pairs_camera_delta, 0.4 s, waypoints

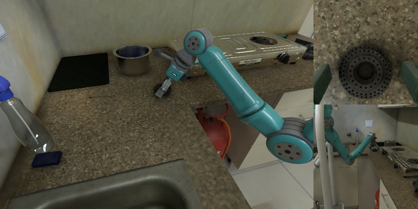R 22 -66 678, -47 56 69, 33 -61 72, 96. Camera 1265, -1 -76 -64

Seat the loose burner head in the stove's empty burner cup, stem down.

position x=+0 y=+0 z=+0 grip=-40
